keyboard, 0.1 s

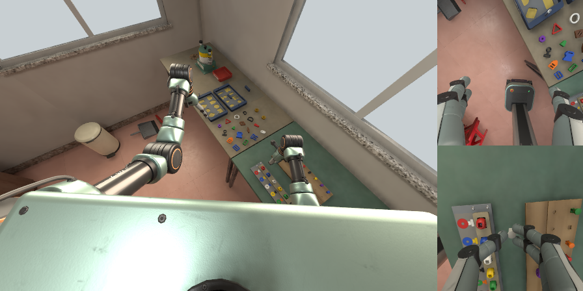R 320 780 308, 4 100 3, 86 -6 51, 6, tips 0 -12 146, 12 11 146, -12 11 146. L -138 591 488, 0 100 0, 100 0 -5, 126, tips 0 75 145, 12 -74 147, -12 -74 147. Base. Camera 852, 0 88 47, 100 0 0

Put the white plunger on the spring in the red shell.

R> a14 f1 s6 x2
